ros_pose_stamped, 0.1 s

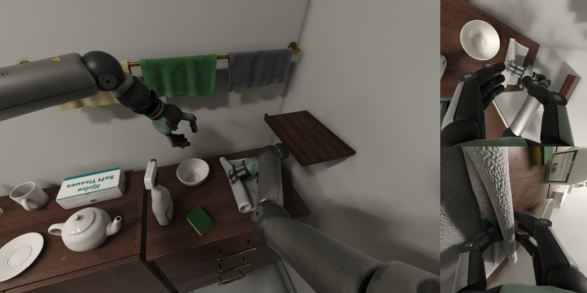R 635 -141 54, 3 79 -61, -8 61 79, 22, tips 0 -25 144, 23 1 147, 0 15 146, -23 2 147. L 640 29 320, 30 -47 -83, 32 -77 55, 30, tips 0 24 145, 23 -23 147, 0 -23 147, -23 -23 147. Base. Head -8 42. Camera 139 -11 707, 73 -10 -67, -14 -99 0
right_pose: {position: {x: 0.6350, y: -0.1410, z: 0.0536}, orientation: {x: -0.027, y: 0.897, z: 0.439, w: 0.031}}
right_gripper: {position: 0.0219}
right_thumb: {thumb_x: 0.0000, thumb_y: -0.0248, thumb_z: 0.1439}
right_index: {index_x: 0.0230, index_y: 0.0015, index_z: 0.1465}
right_middle: {middle_x: 0.0000, middle_y: 0.0149, middle_z: 0.1457}
right_ring: {ring_x: -0.0230, ring_y: 0.0024, ring_z: 0.1472}
left_pose: {position: {x: 0.6395, y: 0.0290, z: 0.3203}, orientation: {x: 0.935, y: 0.199, z: 0.101, w: 0.275}}
left_gripper: {position: 0.0301}
left_thumb: {thumb_x: 0.0000, thumb_y: 0.0244, thumb_z: 0.1448}
left_index: {index_x: 0.0230, index_y: -0.0229, index_z: 0.1467}
left_middle: {middle_x: 0.0000, middle_y: -0.0234, middle_z: 0.1466}
left_ring: {ring_x: -0.0230, ring_y: -0.0231, ring_z: 0.1465}
base: {forward: 0.0000, left: 0.0000, turn_left: 0.000}
head: {pan: -0.140, tilt: 0.732}

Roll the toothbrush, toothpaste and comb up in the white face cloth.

right_pose: {position: {x: 0.6360, y: -0.1496, z: 0.0532}, orientation: {x: -0.028, y: 0.897, z: 0.440, w: 0.031}}
right_gripper: {position: 0.0073}
right_thumb: {thumb_x: 0.0000, thumb_y: -0.0197, thumb_z: 0.1429}
right_index: {index_x: 0.0230, index_y: -0.0019, index_z: 0.1453}
right_middle: {middle_x: 0.0000, middle_y: 0.0152, middle_z: 0.1457}
right_ring: {ring_x: -0.0230, ring_y: -0.0019, ring_z: 0.1452}
left_pose: {position: {x: 0.6396, y: 0.0288, z: 0.3203}, orientation: {x: 0.935, y: 0.199, z: 0.101, w: 0.275}}
left_gripper: {position: 0.0303}
left_thumb: {thumb_x: 0.0000, thumb_y: 0.0254, thumb_z: 0.1454}
left_index: {index_x: 0.0230, index_y: -0.0233, index_z: 0.1467}
left_middle: {middle_x: 0.0000, middle_y: -0.0238, middle_z: 0.1469}
left_ring: {ring_x: -0.0230, ring_y: -0.0239, ring_z: 0.1464}
base: {forward: -0.0001, left: 0.0002, turn_left: 0.000}
